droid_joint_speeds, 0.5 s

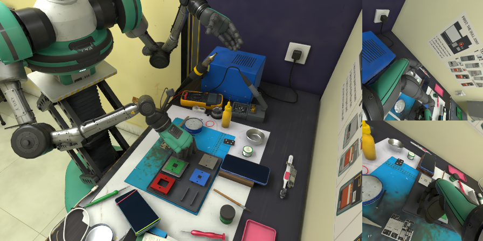R joints 45 15 -56 98 16 -74 51, 510 62 21, -3 15 -99, 98 20 0, 1, tips 18 34 106, 18 57 108, 6 44 68, -10 40 61, -21 40 55. L joints 11 27 36 143 52 -87 98, 458 315 329, 67 -70 -25, -60 -71 36, 96, tips 15 12 123, 21 -106 124, 4 -106 125, -13 -107 122, -28 -104 102. Torso joints 214. Camera 881 -373 660, -50 56 -66, 75 67 0

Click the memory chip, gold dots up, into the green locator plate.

[0.00, 0.28, 0.13, 0.10, 0.24, 0.10, -0.17, 1.00, 0.000, 0.000, 0.000, 0.000, 0.000, 0.000, 0.000, 0.000, 0.000, 0.000, 0.002, -0.002, 0.000, 0.000, 0.000, -0.01, 0.00, 0.00, 0.00, 0.00, 0.01, -0.01, 0.00, 0.000, 0.000, 0.000, 0.000, 0.000, 0.000, 0.000, 0.000, 0.000, 0.000, 0.000, 0.000, 0.000, 0.000, 0.000, 0.001]
